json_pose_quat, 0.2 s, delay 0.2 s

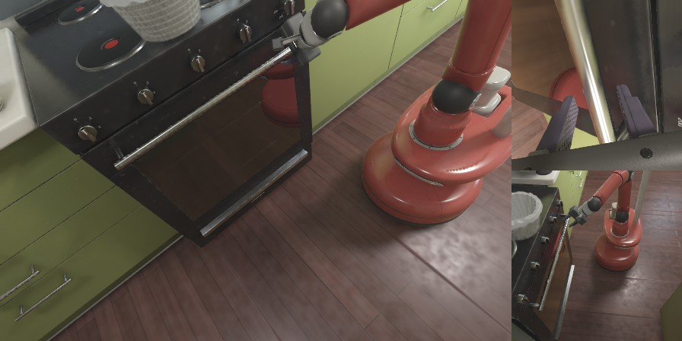R 385 -380 807, -5 -76 -64, -5 -64 76, 45. Camera 838 149 1243, -23 -53 -81, -73 65 -21
{"arm": {"position": [0.385, -0.380, 0.807], "rotation": [0.421, 0.906, -0.035, -0.013], "gripper": 0.045}}

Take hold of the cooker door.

{"arm": {"position": [0.384, -0.398, 0.791], "rotation": [0.422, 0.906, -0.034, -0.013], "gripper": 0.039}}
